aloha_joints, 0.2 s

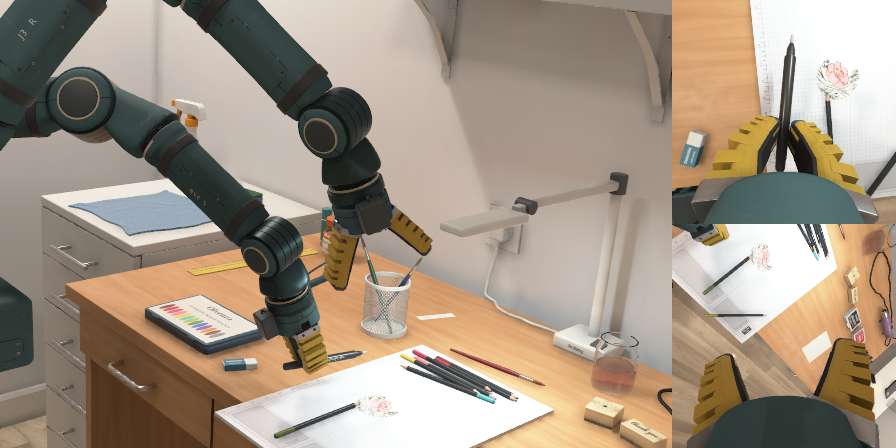R joints -16 29 -69 104 -141 -33 -138, 482 -526 282, 34 -15 -93, 84 -39 37, 80. L joints -43 89 8 54 129 -43 65, 540 -338 66, 35 -8 -93, -24 -97 0, 11. Torso joints 109. Camera -315 -1298 672, 65 70 -29, 75 -66 7
[-0.745, 1.546, 0.139, 0.950, 2.249, -0.758, 1.140, 0.12, -0.274, 0.509, -1.197, 1.823, -2.467, -0.570, -2.405, 0.92, 0.109]

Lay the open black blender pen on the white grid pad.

[-0.775, 1.657, 0.146, 0.773, 2.278, -0.840, 1.179, 0.11, -0.268, 0.505, -1.196, 1.821, -2.466, -0.570, -2.408, 0.92, 0.109]
